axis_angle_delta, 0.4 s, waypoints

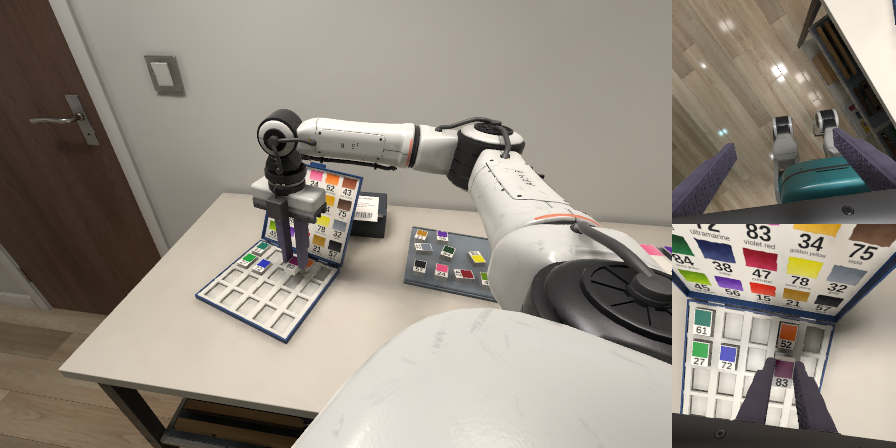R 457 -407 65, -1 0 -100, -99 -15 1, 25. L 288 101 318, 0 0 -100, 0 -100 0, 128. Base. Head -55 35. Camera 121 -72 478, 47 -67 -57, -82 -57 0

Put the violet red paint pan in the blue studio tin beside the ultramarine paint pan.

right position: 4.0 0.9 -1.4; rotation: -0.03 -0.40 -0.92 1.3; gripper: 2.0
left position: -0.1 -0.1 -0.1; rotation: -0.46 0.85 -0.25 0.1
base: 0.0 0.0 0.0
head: 0.1 0.0
